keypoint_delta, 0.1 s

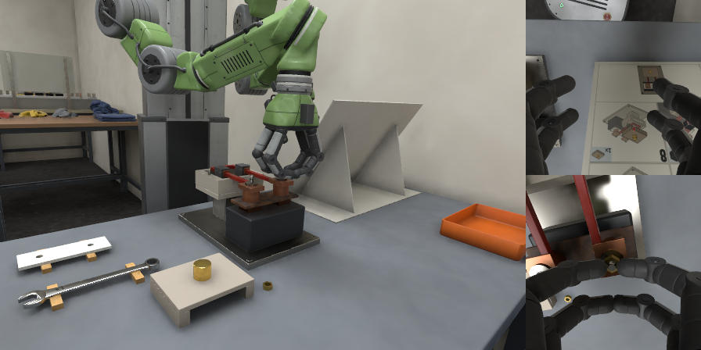R 52 147 559, 0 100 0, 88 0 48, 8, tips 18 -12 130, 18 11 130, -18 6 128, -18 -7 128. L 83 103 829, -1 100 0, 78 1 63, 72, tips 18 44 146, 18 -44 147, -18 -44 147, -18 44 147. Base. Camera 271, 1 25 97, 100 -5 0

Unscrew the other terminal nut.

R506501508514499493486500501t501506498i500490496m500495498r500505498 L500500500503500502496500496t500499500i500500500m500500500r500500500 B500500500
